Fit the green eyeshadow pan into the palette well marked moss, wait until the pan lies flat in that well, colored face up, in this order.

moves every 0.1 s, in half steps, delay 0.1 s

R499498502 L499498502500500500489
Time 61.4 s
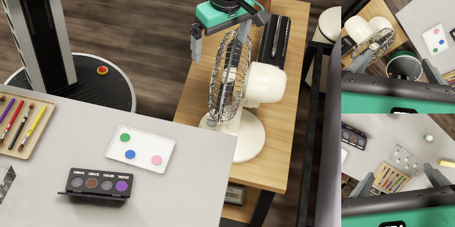C553 R405689378500600500414500449110e325672408 L528690435500600500414500450110e551661522

L489502499e498498492
Re505498498 L474510493498500499478e494486490
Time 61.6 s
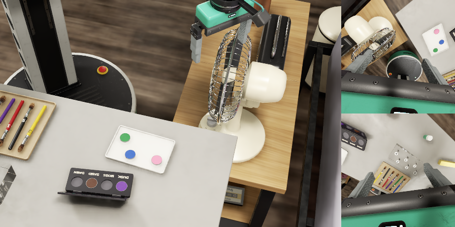C553 R405689377500600500414500449110e324672409 L527690435500600500414500450110e551661522

L455520483496500498500e489488478
L440528477496500498467e484504467
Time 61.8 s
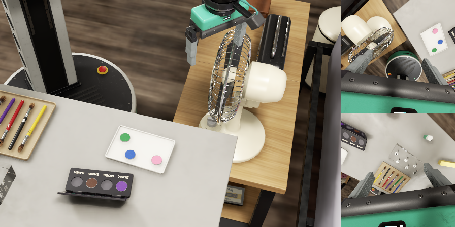C553 R405689378500600500414500449110e324672408 L523692433501600499414500450110e550659521

L428536473496500498500e479516459
L421540470496500498470
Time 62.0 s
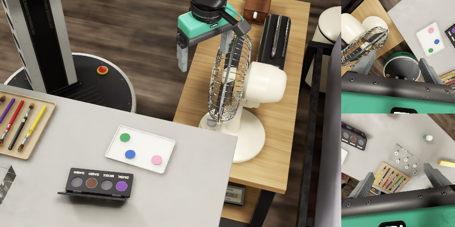C553 R405689377500600500414500449110e324671409 L515696430501600498414500450077e548661517

L419544469495500497500
L419546469495500497488
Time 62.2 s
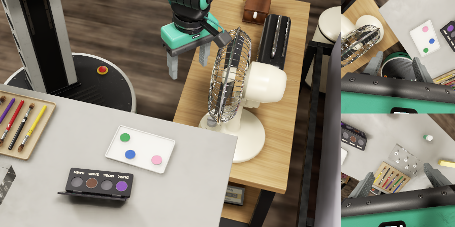C553 R405689377500600500414500449110e324671408 L507701427503600496414500449066e545663512

L420550471495500497500
L422552472495500497489
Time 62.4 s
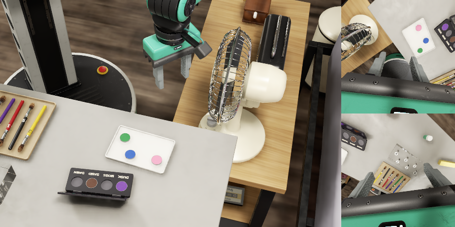C553 R405689377500600500414500449110e324671408 L498706423504600495414501449054e542665507

L426556472
L431562472496500500489
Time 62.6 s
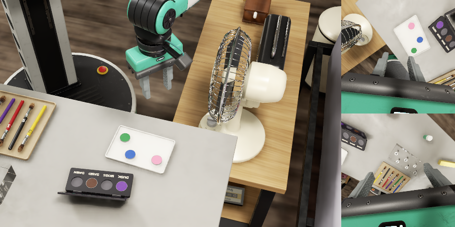C553 R404689377500600500414500449110e324671408 L492711421505600494414501449043e540667505

L434566474494500499500
L441572478495500497500
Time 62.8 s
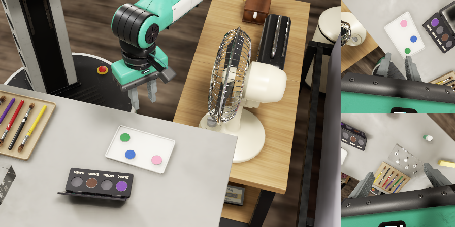C553 R404690377500600500414500449110e324671409 L485718418505600492414500449032e536670500

L450572483495500497500
L464570488
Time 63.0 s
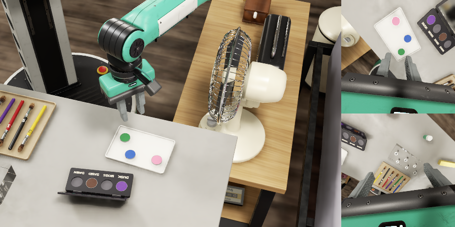C553 R404690377500600500414500449110e324671409 L478727415506599490414501449032e530675495

L479560493496500500500
L490546497496500498500
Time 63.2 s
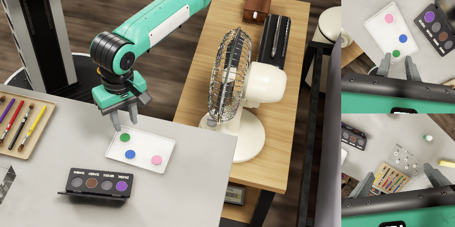C553 R404690377500600500414500449110e324671408 L475734414506599489414500449032e528679494

L496532500
L497518501
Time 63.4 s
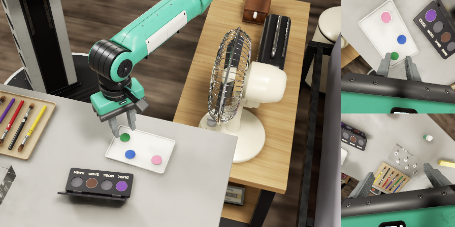C553 R404689377500600500414500449110e324671408 L474738413507599489414501449032e527681494

L501508503497500501500
hold
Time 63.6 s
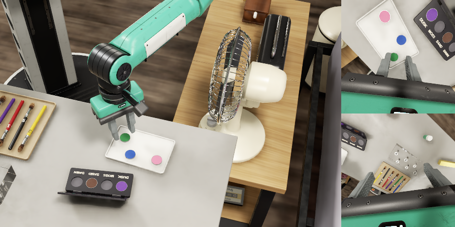C553 R404689377500600500414500449110e324671408 L474739413507599488414500449032e527681494

hold
hold
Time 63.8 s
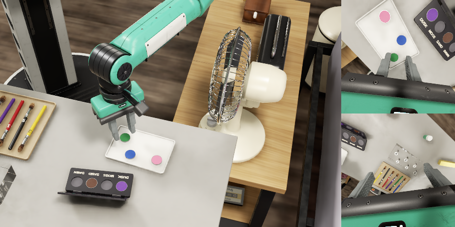C553 R404689377500600500414500449110e324671409 L474739413507599488414500449032e528681494

L499498502
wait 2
L500496504
hold
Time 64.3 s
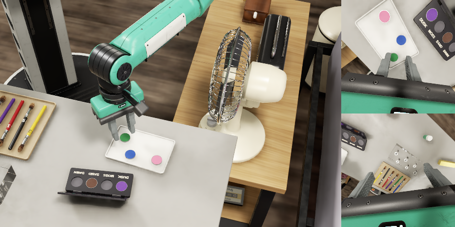C553 R404690377500600500414500449110e324671409 L474739413507599488414500449032e527681494

hold
hold
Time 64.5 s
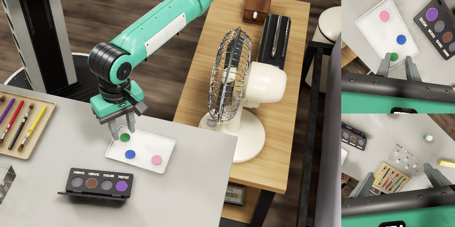C553 R404689377500600500414500449110e324671408 L474739413507599488414500449032e528681494

L502508513505498503500
L502518522511496506500
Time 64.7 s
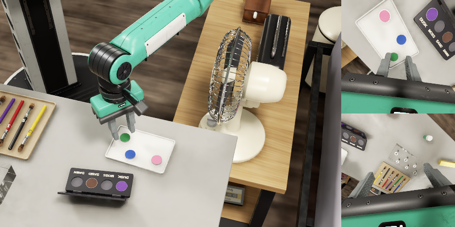C553 R404689377500600500414500449110e324671408 L474740414506599489414500449032e528682495

L501528523513492509500
L499532520513490509500
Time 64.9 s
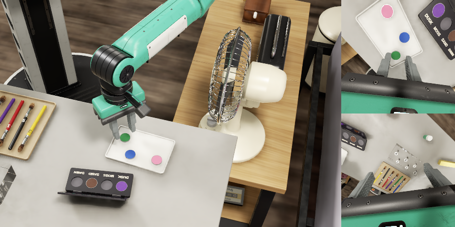C553 R404689377500600500414500449110e324671408 L474743416503600494415500447032e528684495

L500532513510494507500
L499526506507496504500
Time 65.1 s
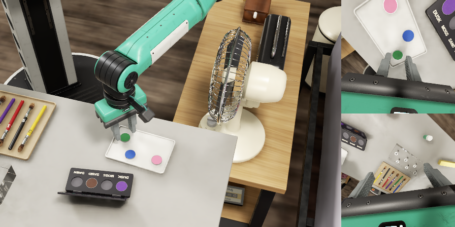C553 R404689377500600500414500449110e324671408 L474746418501600498417500444032e527686495

L501518503
L501510503
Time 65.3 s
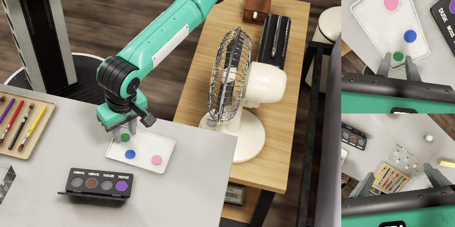C553 R404689377500600500414500449110e324671409 L474749418500600500418500443032e526687495

L501504503
hold
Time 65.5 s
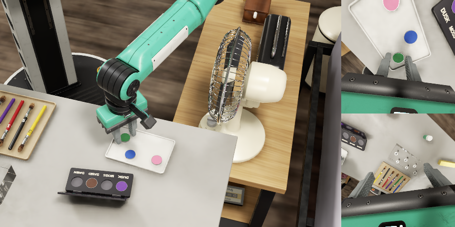C553 R404689377500600500414500449110e324671409 L474749418500600500418500443032e526687495

L499500502
hold
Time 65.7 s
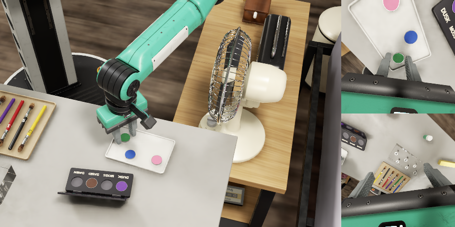C553 R404689377500600500414500449110e324671409 L474750418500600500418500443032e526687495

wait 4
L503498504
hold
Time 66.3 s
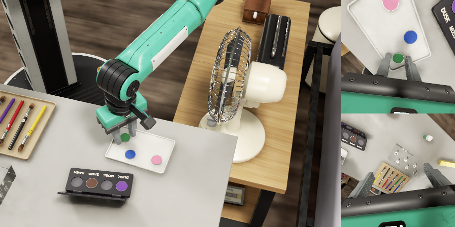C553 R404689377500600500414500449110e324671409 L474750418500600500418500443032e526687495

hold
hold
